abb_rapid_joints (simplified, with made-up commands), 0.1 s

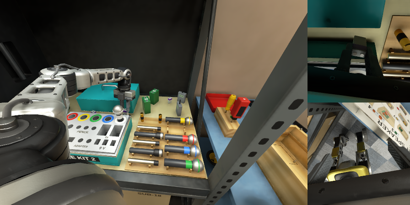R joints 117 48 -80 128 -57 101 -95, 281 -152 1167, 0 0 -100, 0 -100 0, 110. L joints 75 74 -89 65 -85 88 15, 382 551 910, -19 -9 -98, 42 -91 0, 25. Torso joints 454. Base. Head 43 35. Camera 104 60 1344, 59 56 -58, 68 -73 0
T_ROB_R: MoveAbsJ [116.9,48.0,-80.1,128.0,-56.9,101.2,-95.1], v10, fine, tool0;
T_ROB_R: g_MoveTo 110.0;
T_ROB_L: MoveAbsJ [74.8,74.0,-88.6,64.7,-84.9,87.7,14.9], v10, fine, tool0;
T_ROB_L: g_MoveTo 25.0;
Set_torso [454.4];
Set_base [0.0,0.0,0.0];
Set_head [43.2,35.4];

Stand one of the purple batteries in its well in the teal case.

T_ROB_L: MoveAbsJ [80.3,75.5,-86.2,71.6,-88.2,95.6,11.5], v400, fine, tool0;
T_ROB_L: g_MoveTo 0.0;
Set_base [-0.3,0.0,0.0];
